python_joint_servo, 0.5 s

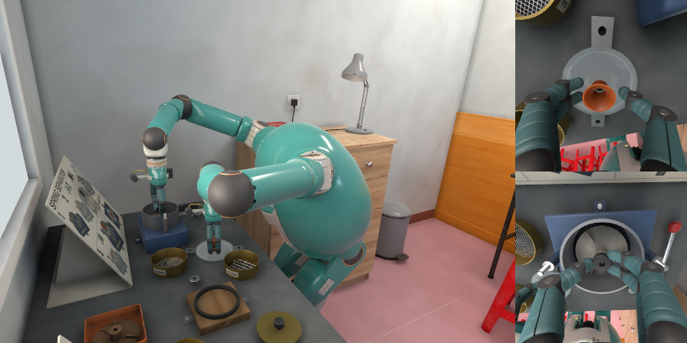R joints 137 46 -96 95 111 -77 155, 498 -18 885, 0 0 -100, 16 -99 0, 17, tips 0 -18 145, 12 17 146, -12 16 146. L joints 116 64 -84 138 -89 79 -2, 347 116 807, -1 0 -100, -19 -98 0, 50, tips 0 34 145, 12 -33 146, -12 -33 147. Torso joints 355. Base. Camera 500 985 1348, -30 -90 -33, -95 31 2
right.servo_j([2.389, 0.798, -1.673, 1.661, 1.937, -1.351, 2.700])
right.gripper.move(0.017)
right.move_thumb(0.000, -0.018, 0.145)
right.move_index(0.012, 0.017, 0.146)
right.move_middle(-0.012, 0.016, 0.146)
left.servo_j([2.026, 1.125, -1.465, 2.400, -1.560, 1.382, -0.039])
left.gripper.move(0.050)
left.move_thumb(0.000, 0.034, 0.145)
left.move_index(0.012, -0.033, 0.146)
left.move_middle(-0.012, -0.033, 0.147)
torso.move(0.355)
base.move(0.000, 0.000, 0.000)

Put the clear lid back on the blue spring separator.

right.servo_j([2.377, 0.800, -1.656, 1.661, 1.927, -1.363, 2.594])
right.gripper.move(0.026)
right.move_thumb(0.000, -0.023, 0.145)
right.move_index(0.012, 0.021, 0.146)
right.move_middle(-0.012, 0.021, 0.146)
